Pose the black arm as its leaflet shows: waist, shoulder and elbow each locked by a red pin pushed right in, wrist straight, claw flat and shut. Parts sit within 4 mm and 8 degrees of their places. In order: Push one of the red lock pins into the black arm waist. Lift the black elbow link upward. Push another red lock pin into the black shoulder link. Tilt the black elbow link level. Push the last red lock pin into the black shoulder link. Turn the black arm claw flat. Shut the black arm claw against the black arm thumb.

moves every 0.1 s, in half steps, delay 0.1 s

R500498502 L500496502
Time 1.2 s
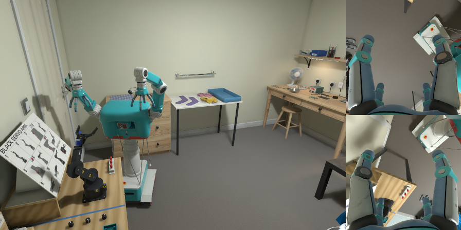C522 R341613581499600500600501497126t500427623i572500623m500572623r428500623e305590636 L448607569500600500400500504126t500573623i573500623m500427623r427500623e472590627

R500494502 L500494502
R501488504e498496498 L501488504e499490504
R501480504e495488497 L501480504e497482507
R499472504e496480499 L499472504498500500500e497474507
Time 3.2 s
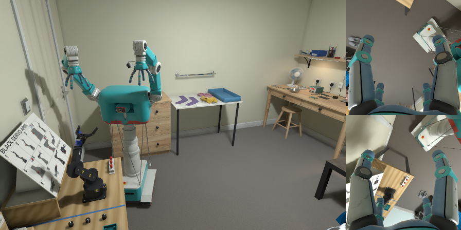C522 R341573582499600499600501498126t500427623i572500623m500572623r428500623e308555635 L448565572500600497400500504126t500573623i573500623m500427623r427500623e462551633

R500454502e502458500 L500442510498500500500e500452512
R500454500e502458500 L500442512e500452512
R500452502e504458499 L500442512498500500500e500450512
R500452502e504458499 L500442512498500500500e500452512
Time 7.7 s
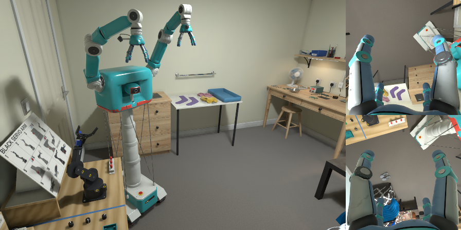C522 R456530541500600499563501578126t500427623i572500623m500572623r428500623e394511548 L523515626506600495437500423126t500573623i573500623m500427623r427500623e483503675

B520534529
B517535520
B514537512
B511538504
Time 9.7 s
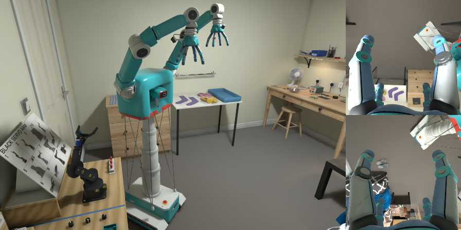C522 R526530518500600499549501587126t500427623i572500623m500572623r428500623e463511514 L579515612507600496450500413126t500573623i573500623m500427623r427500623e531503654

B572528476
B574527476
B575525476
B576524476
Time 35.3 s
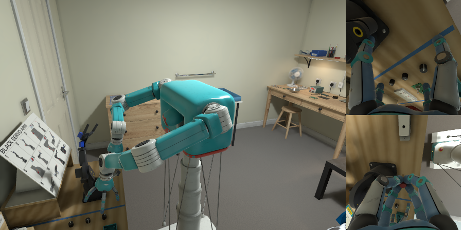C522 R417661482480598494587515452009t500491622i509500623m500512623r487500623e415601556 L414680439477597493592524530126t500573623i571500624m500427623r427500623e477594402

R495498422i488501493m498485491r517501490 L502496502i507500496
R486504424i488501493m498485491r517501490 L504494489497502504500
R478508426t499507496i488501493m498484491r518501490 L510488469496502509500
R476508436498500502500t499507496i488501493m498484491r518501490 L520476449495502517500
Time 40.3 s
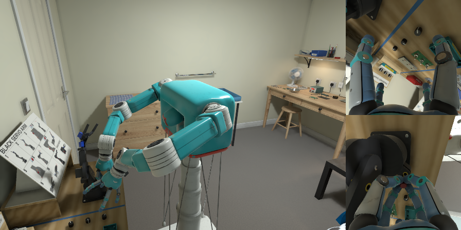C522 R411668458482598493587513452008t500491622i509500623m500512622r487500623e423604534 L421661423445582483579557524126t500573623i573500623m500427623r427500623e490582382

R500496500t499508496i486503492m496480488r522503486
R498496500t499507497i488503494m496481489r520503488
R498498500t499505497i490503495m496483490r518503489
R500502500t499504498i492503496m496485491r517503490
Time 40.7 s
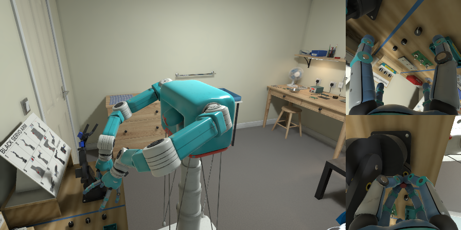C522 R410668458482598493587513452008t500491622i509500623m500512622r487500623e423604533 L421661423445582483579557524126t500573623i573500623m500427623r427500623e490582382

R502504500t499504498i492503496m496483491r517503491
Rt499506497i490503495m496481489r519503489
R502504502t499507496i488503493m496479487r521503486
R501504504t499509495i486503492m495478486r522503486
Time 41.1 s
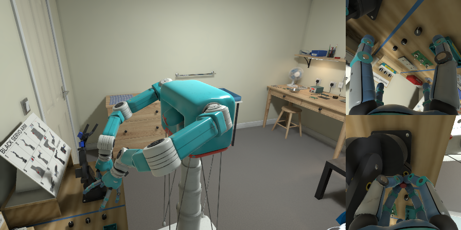C522 R410668458482598493587513452008t500490622i509500623m500512622r487500623e424604533 L421661423445582483579557524126t500573623i573500623m500427623r427500623e490582382

R499500506t499508495i486503492m495480487r522503486
R499500506t499508496i486504492m495480488r522503487
R501500504t499508496i486504492m495480488r522503486
R503498505t499508496i486504492m495480488r522503486
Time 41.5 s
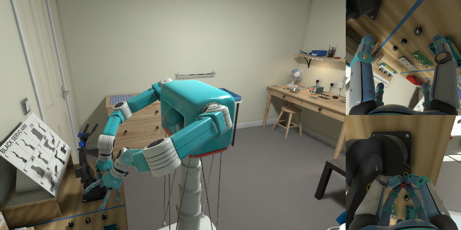C522 R410668458482598493587512452008t500491622i509500623m500512622r488500622e423604534 L421661423445582483579557524126t500573623i573500623m500427623r427500623e490582382

R504500503t499508495i486504492m495480488r522503486
R504502503t499506497i489504495m495483490r519503489
R502504500t499505498i491504496m495484492r517503490
Rt499506497i489504494m495483490r519503489
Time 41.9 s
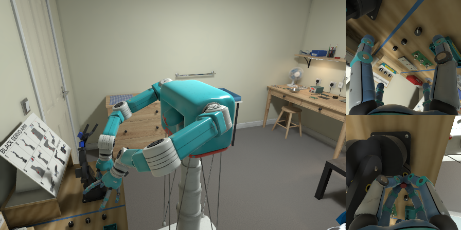C522 R411668459482598493587513452008t500491622i509500623m500512622r488500622e423604534 L421661423445582483579557524126t500573623i573500623m500427623r427500623e490582382

R502504502t499508496i486504492m496479487r521503487
Rt499508495i485504491m496477485r522503486
Rt499508496i486504492m495479487r522503487
Rt499508496i486504492m495480488r521503487
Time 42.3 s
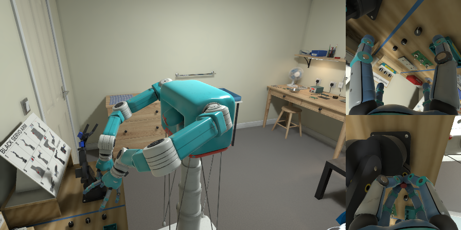C522 R411668459482598493587513452008t500491622i509500623m500512622r488500622e423604534 L421661423445582483579557524126t500573623i573500623m500427623r427500623e490582382

Rt499508496i486504492m495480488r521504487
Rt499508496i486504492m495480488r521504487
R502502500t499508496i486504492m495480488r521504487
Rt499508496i486504492m495480488r521504487
R502502502t499508496i486504492m495480488r521504487
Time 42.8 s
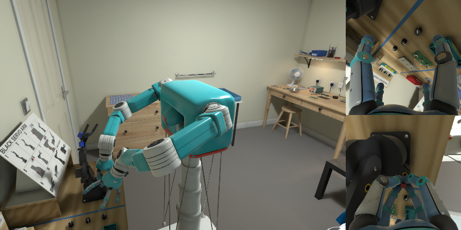C522 R411668459482598493587513452008t500491622i509500623m500512622r488500622e423604534 L421661423445582483579557524126t500573623i573500623m500427623r427500623e490582382

Rt499508496i486504492m495480488r521504487
R502504502t499508496i486504492m495480488r521504487
R502506502t499508495i486504492m495480487r521504486
R502504500t499508496i486504493m495480488r521504487
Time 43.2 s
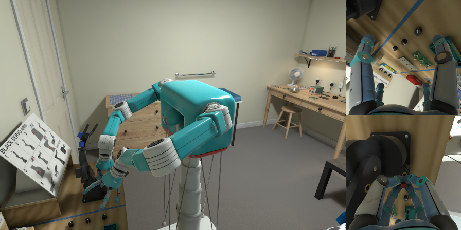C522 R411668459482598493587513452008t500491622i509500623m500512622r488500622e423604534 L421661423445582483579557524126t500573623i573500623m500427623r427500623e490582382

R502502498500500498500t499508496i486504492m495480488r521504487
Rt499508496i486504492m495480488r521504487
Rt499508496i486504492m495480488r521504487
R502504502t499508496i486504492m495480488r521504487
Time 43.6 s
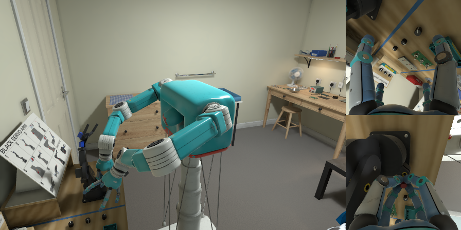C522 R411668459482598493587512452008t500491622i509500623m500512622r488500622e423604534 L421661423445582483579557524126t500573623i573500623m500427623r427500623e490582382

Rt499508496i486504492m495480488r521504487
R502504500t499508496i486505492m495480488r521504487
R502502498t499508495i486505492m495480487r521504487
R502500498t499508495i486505492m495480487r521504487
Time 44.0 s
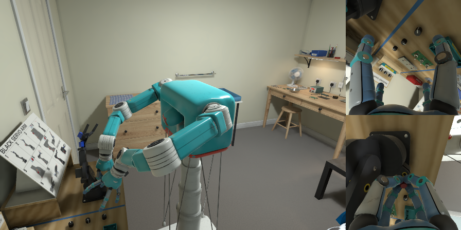C522 R411668458482598493587512452008t500491622i509500623m500512622r488500622e423604534 L421661423445582483579557524126t500573623i573500623m500427623r427500623e490582382

Rt499507496i486505492m495480488r521504487
R502502500t499507496i486505492m495480487r521504487
R502504500t499507496i486505492m495480487r521504487
R502506500t499507496i487505492m495480487r521504487
Rt499507496i487505492m495480487r521504487
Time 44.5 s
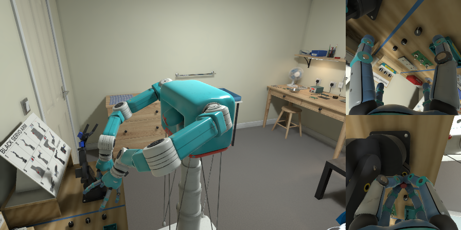C522 R411668458482598493587512452008t500491622i509500623m500512622r488500622e423604534 L421661423445582483579557524126t500573623i573500623m500427623r427500623e490582382

R500502498t499507496i487505492m495480487r521504487
Rt499507497i487505493m495480488r521504488
Rt499507497i487505493m495480488r521504488
Rt499507497i487505493m495480488r521504488
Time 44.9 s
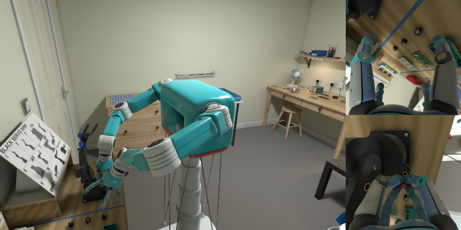C522 R411668458483598493587512452008t500491622i509500623m500512622r488500622e424604533 L421661423445582483579557524126t500573623i573500623m500427623r427500623e490582382

R502504502t499507496i487505493m495480487r521504487
Rt499507496i487505493m495480487r521504487
R500504500t499507496i487505493m495480487r521504487
R498500498t499507496i487505493m494480487r521505487
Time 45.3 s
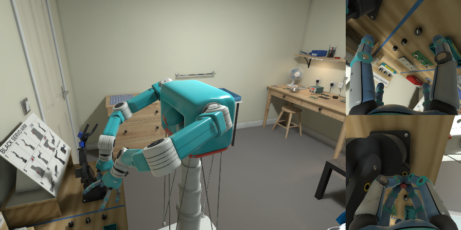C522 R411668458482598493587512452008t500491622i509500623m500512622r488500622e424604533 L421661423445582483579557524126t500573623i573500623m500427623r427500623e490582382

R500500500t499507496i487505493m494480487r521505487
R502502502t499507496i487505493m494480487r521505487
R502504502t499507496i487505493m494480487r521505487
R502506500t499507497i487505493m494480487r521505487
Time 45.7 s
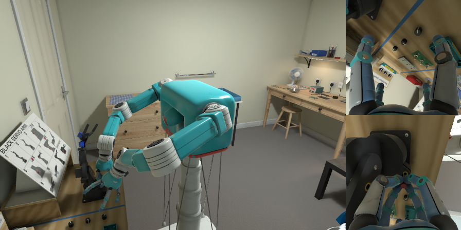C522 R411668458483598493587512452008t500491622i509500623m500512622r488500622e424604534 L421661423445582483579557524126t500573623i573500623m500427623r427500623e490582382

Rt499507497i487505493m494480487r521505487
R498504500t499507497i487505493m494480487r521505487
R498502502t499507496i487505493m494480487r521505487
Rt498507496i487505493m494480487r521505487
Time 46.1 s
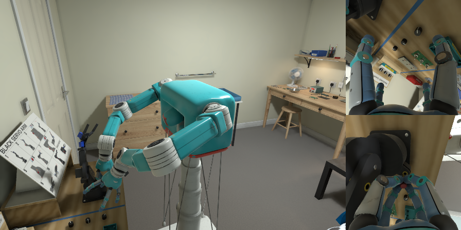C522 R411668458483598493587512452008t500491622i509500623m500512622r488500622e424604533 L421661423445582483579557524126t500573623i573500623m500427623r427500623e490582382

R502504502t498507496i487505493m494480487r521505487
Rt498507496i488505493m494480487r521505487
Rt498507496i488505493m494480487r521505487
Rt498507497i488505493m494480487r521505487
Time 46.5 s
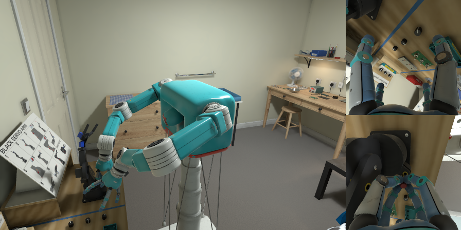C522 R411668458483598493587512452008t500491622i509500623m500512622r488500622e424604534 L421661423445582483579557524126t500573623i573500623m500427623r427500623e490582382

R498502502t498507497i488505493m494480487r521505487
R495500503t498507496i488505493m494480487r521505487
Rt498507496i488505493m494480487r521505487
R498500502t498507496i488505493m494480487r521505487
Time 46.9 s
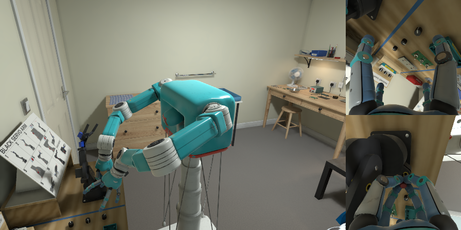C522 R410668458483598493587512452008t500491622i509500623m500512622r488500622e423604534 L421661423445582483579557524126t500573623i573500623m500427623r427500623e490582382

R499498504t498507497i488506494m494480488r521505487
Rt498507497i488506494m494480488r521505487
R504496503t499505497i490505495m495483490r518505489
R504498503t499507496i488505493m495481489r520505488
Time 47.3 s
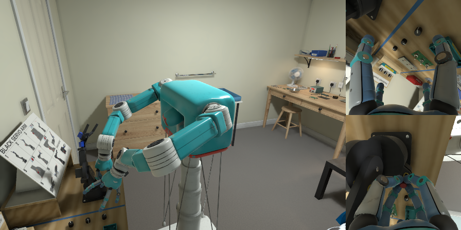C522 R410668459483598493587512452008t500490622i509500623m500512622r488500622e423604534 L421661423445582483579557524126t500573623i573500623m500427623r427500623e490582382

R504500501t499506497i489505495m495483490r518505490
R504502501t499504498i491504496m496486493r515504492
R502504500t499506497i489504495m496484491r517504491
R502504500t499507496i487504493m496480488r520504489
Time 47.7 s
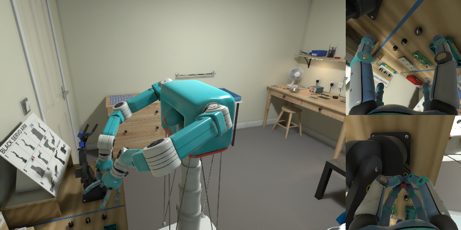C522 R410668459483598493587512452009t500490622i509500623m500512622r487500622e423604534 L421661423445582483579557524126t500573623i573500623m500427623r427500623e490582382

Rt499509495i485504491m496477485r521504487
R502502502t499508495i485505491m496478486r521504487
R502500502t499508496i486505492m495480488r521504488
R504500503t499508496i486505492m495480488r521504488
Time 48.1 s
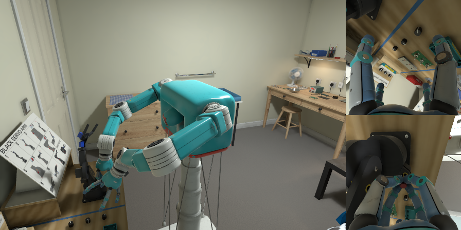C522 R411668459483598493587512452008t500491622i509500623m500512622r487500622e423604534 L421661423445582483579557524126t500573623i573500623m500427623r427500623e490582382

R506498501t499508496i486505492m495480488r521504488
Rt499508496i486505492m495480488r521504488
R502500498t499508496i486505492m495480488r521504488
R502502500t499508496i486505492m495480488r521504488
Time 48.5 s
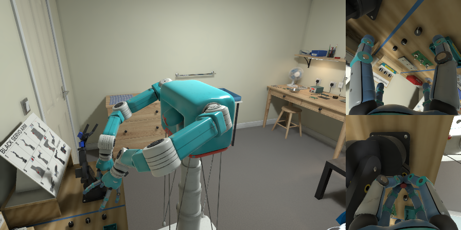C522 R411668459483598493587512452008t500491622i509500623m500512622r487500623e423604534 L421661423445582483579557524126t500573623i573500623m500427623r427500623e490582382

R502504500t499508495i486505492m495480488r521504487
Rt499508496i486505492m495480488r521504487
R502502500t499508496i486505492m495480488r521504487
R502500500t499508496i486505492m495480488r521504488
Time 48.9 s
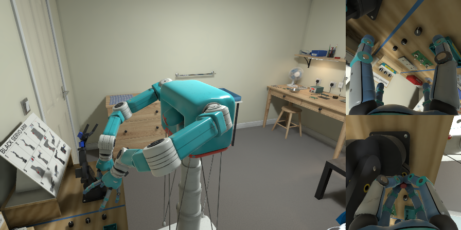C522 R411668459483598493587512452008t500491622i509500623m500512622r487500622e423604534 L421661423445582483579557524126t500573623i573500623m500427623r427500623e490582382

Rt499508496i486505492m495480488r521505488
R502502500t499508495i486505492m495480487r521505487
Rt499508495i486505492m495480487r521505487
R502504500t499508496i486505492m495480488r521505487
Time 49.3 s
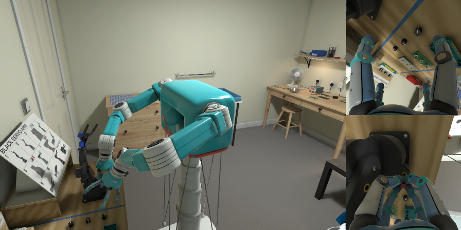C522 R411668459483598493587512452008t500491622i509500623m500512622r487500622e423604534 L421661423445582483579557524126t500573623i573500623m500427623r427500623e490582382

Rt499507496i486505492m495480487r521505487
R502502500t499507496i487505492m495480487r521505487
R502500498t499507496i487505492m495480487r521505487
R502502498t499507496i487505492m495480487r521505487
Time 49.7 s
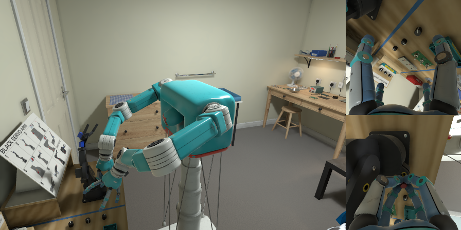C522 R411668459482598493587512452008t500491622i509500623m500512622r488500622e423604534 L421661423445582483579557524126t500573623i573500623m500427623r427500623e490582382

Rt499507496i487505492m495480487r521505487
R502504500t499507497i487505493m495480488r521505488
Rt499507497i487505493m495480488r521505488
Rt499507496i487505493m495480487r521505487
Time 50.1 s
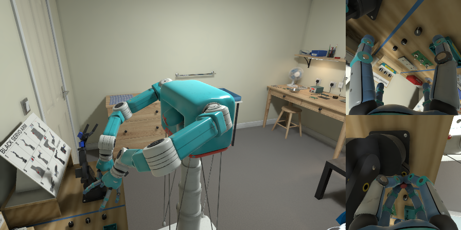C522 R411668458482598493587512452008t500491622i509500622m500512622r488500622e424604534 L421661423445582483579557524126t500573623i573500623m500427623r427500623e490582382

R500502498t499507496i487505493m495480487r521505487
R502502500t499507496i487505493m495480487r521505487
Rt499507496i487505493m495480487r521505487
Rt499507496i487505493m495480487r521505487
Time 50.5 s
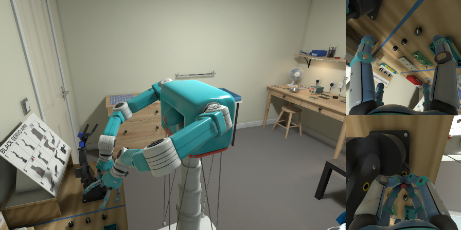C522 R411668458482598493587512452008t500491622i509500623m500512622r488500622e424604534 L421661423445582483579557524126t500573623i573500623m500427623r427500623e490582382

R502504500t499507497i487505493m495479487r521505487
R502506500t499507497i487505493m495479487r521505487
R500504500t499507497i487506493m495479487r521505487
R500502498t498507496i487506493m495479487r521505487
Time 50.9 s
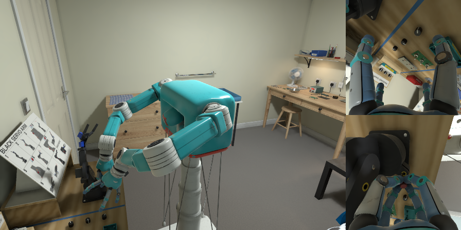C522 R412668458482598493587512452008t500491622i509500623m500512622r488500622e424604534 L421661423445582483579557524126t500573623i573500623m500427623r427500623e490582382

Rt498507496i487506493m495479487r521505487
Rt498507496i487506493m494479487r521505487
R502504500t498507497i487506493m494479487r521505487
Rt498507497i488506493m494479487r521505487
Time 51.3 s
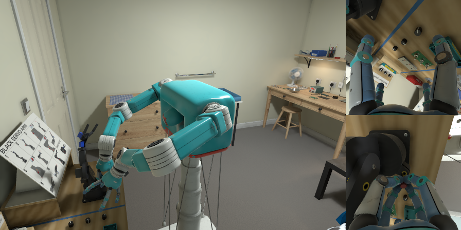C522 R411668458482598493587512452008t500491622i509500623m500512622r488500622e424604533 L421661423445582483579557524126t500573623i573500623m500427623r427500623e490582382

Rt498506497i488506493m494479487r521505487
R500502498t498507497i488506494m494479487r521505488
R498500498t498507497i488506494m494479487r521505488
Rt498507497i488506494m494479487r521505488
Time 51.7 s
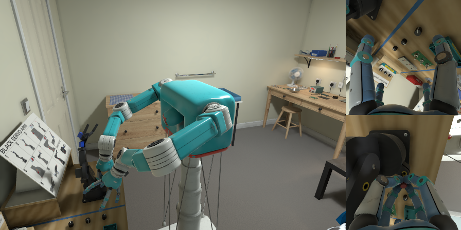C522 R411668458482598493587512452008t500491622i509500623m500512622r488500622e424604533 L421661423445582483579557524126t500573623i573500623m500427623r427500623e490582382

R502502500t498507497i488506494m494479487r521505487
R502504500t498507497i488506494m494479487r521505487
R502506500t498507496i488506494m494479487r521505487
Rt498507496i488506494m494479487r521505487
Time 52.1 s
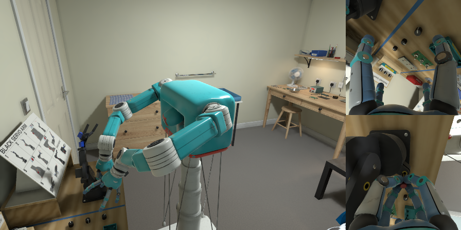C522 R411668458482598493587512452008t500491622i509500623m500512622r487500623e424604533 L421661423445582483579557524126t500573623i573500623m500427623r427500623e490582382

R498504498t498506496i488506494m494479487r521506487
R496502497t498506497i488506494m494479487r521506487
R496502497t498506497i488506494m494479487r521506487
R496500497t498506497i488506494m494479487r521506487
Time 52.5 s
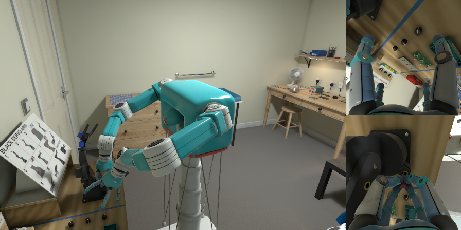C522 R411668458483598493587512452008t500491622i509500623m500512622r487500623e424604533 L421661423445582483579557524126t500573623i573500623m500427623r427500623e490582382

R496500499t498507497i488506494m494479487r521506487
R498498500t498507497i488506494m494479487r521506487
R500496502t498507497i488506494m494479487r521506487
R500498502t498507496i488506494m494479487r521506487
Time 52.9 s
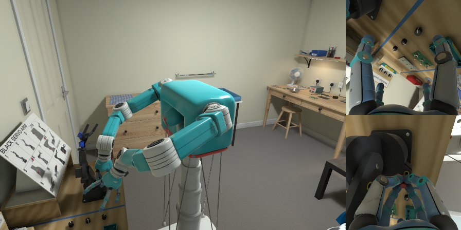C522 R410668457483598493587512452008t500490622i509500623m500512622r488500623e424604533 L421661423445582483579557524126t500573623i573500623m500427623r427500623e490582382

Rt499506497i490505495m495482490r518505490
R500496502t499505497i490504495m496484491r516504491
R500498502t499504498i491504496m496485492r515504492
R500502502t499504498i491504496m496483490r517504490
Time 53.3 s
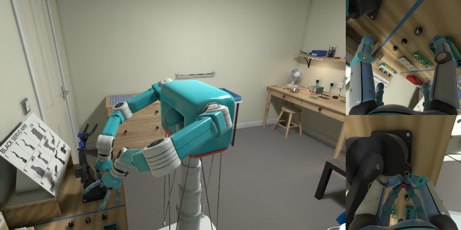C522 R410668458483598493587512452009t500490622i509500623m500512623r487500623e424604533 L421661423445582483579557524126t500573623i573500623m500427623r427500623e490582382

R502504502t499505497i491504495m496482489r518504489
R502506502t499506497i489504494m496480488r519504489
R502504500t499508496i487504493m496480488r519504489
R502502502t499509495i485504491m496480487r521504487
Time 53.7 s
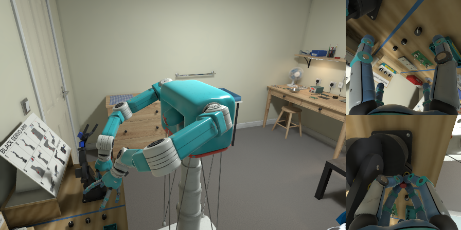C522 R410668458483598493587512452008t500490622i509500623m500512622r488500623e424604533 L421660423445582483579557524126t500573623i573500623m500427623r427500623e490582382

R501500506t499509495i485504492m496480488r521504488
Rt499508496i486504492m496480488r521504488
R499500504t499508496i486504492m496480488r521504488
R501498506t499508496i486505492m496480488r521504488
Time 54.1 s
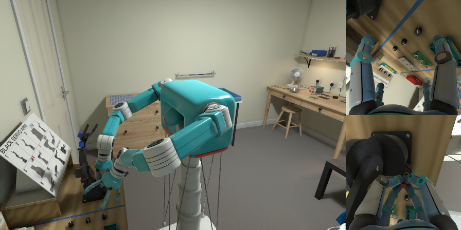C522 R410668458483598493587512452008t500491622i509500623m500512622r488500623e423604534 L421661423445582483579557524126t500573623i573500623m500427623r427500623e490582382

R501500506t499508495i486505492m495480488r521504487
R500502502t499508495i486505492m495480488r521504487
R500504500t499508495i486505492m495480488r521504487
R502504500t499508496i486505492m495480488r521504488
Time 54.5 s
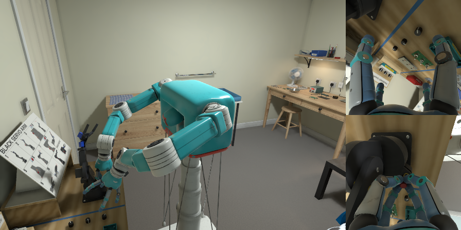C522 R410668459483598493587512452008t500491622i509500623m500512622r488500622e423604534 L421661423445582483579557524126t500573623i573500623m500427623r427500623e490582382

R502502500t499508496i486505492m495480488r521504488
R501500504t499508496i486505492m495480488r521505488
Rt499508496i486505492m495480488r521505488
R501500504t499508495i486505492m495480488r521505487
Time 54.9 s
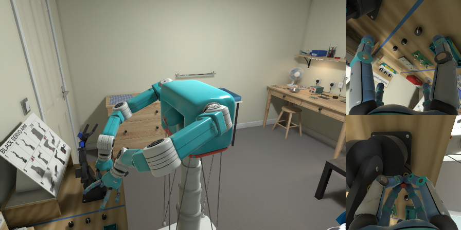C522 R410668459483598493587512452008t500490622i509500623m500512622r488500623e423604534 L421661423445582483579557524126t500573623i573500623m500427623r427500623e490582382

R503498505t499508495i486505492m495480488r521505487
R506498503t499508495i486505492m495480488r521505487
R504502501t499506497i489505494m495483490r518505490
Rt499504498i492504496m496486492r515504492
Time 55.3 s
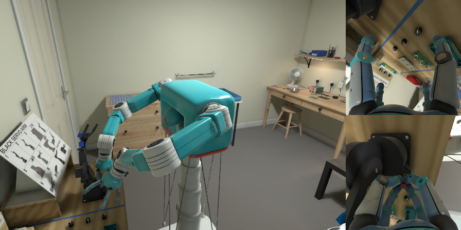C522 R410668459483598493587512452008t500491622i509500623m500512622r488500623e423605535 L421661423445582483579557524126t500573623i573500623m500427623r427500623e490582382

R500504500t499506497i489504494m496483490r517504490
Rt499507496i487504493m496479487r519504489
R502500502t499509495i485505491m496478485r521504487
R504500503t499508495i485505491m496479487r520504487
